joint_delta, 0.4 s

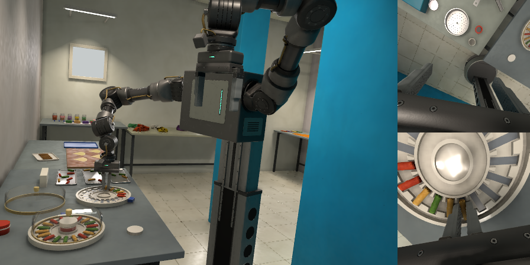R joints 72 58 -112 113 -59 -22 -99, 371 -386 33, 0 0 -100, 86 -51 0, 11. L joints 148 39 -139 97 -81 40 132, 488 403 486, 0 0 -100, 0 -100 0, 110. Torso joints 851. Base. Camera 1010 930 509, -67 -74 -13, -75 66 9

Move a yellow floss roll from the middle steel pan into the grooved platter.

R496499500495505499496504 B500500500
